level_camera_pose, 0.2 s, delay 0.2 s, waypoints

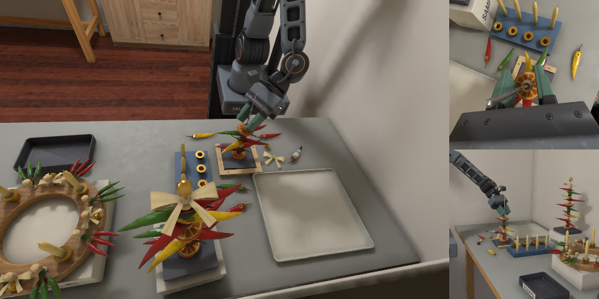R 117 405 425, -56 70 -44, -61 1 79, 32. Base. Camera 1392, 10 78 61, 99 -13 0
R529601356444570456439501579032 B500500500

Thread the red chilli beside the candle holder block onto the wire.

R539595363
